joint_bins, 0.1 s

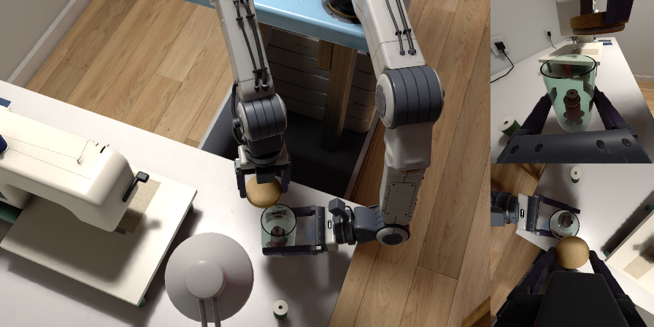R joints -39 53 75 0 53 9, 693 152 205, 0 -1 -100, 50 -87 0, 68. L joints 30 83 85 77 77 12, 728 178 90, 33 -91 -26, -94 -34 0, 68. Torso joints 757. Camera 1147 350 1150, -45 -23 -86, -39 92 -4

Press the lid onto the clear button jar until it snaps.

127 136 113 128 135 129 159 128 128 128 128 128 128 159 128
